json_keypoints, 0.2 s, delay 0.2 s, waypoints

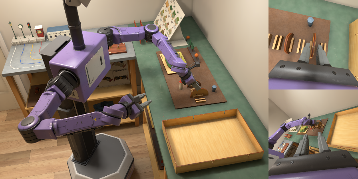R 504 -215 1215, 32 90 -30, 81 -42 -40, 30. L 655 251 944, 51 29 -81, 50 -87 0, 23. Base. Camera 832 -1015 2053, -32 67 -67, 92 38 -6
{"right": {"points": [466.2, -322.7, 1251.4, 484.1, -204.4, 1224.8, 524.4, -225.4, 1204.9]}, "left": {"points": [594.0, 215.5, 1040.4, 666.2, 232.0, 943.5, 644.4, 269.7, 943.5]}, "base": [0.0, 0.0, 0.000]}

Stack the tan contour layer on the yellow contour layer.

{"right": {"points": [466.5, -321.8, 1252.3, 484.6, -203.7, 1225.0, 524.8, -224.9, 1205.2]}, "left": {"points": [610.5, 224.7, 1017.0, 682.1, 240.7, 919.6, 660.3, 278.4, 919.5]}}
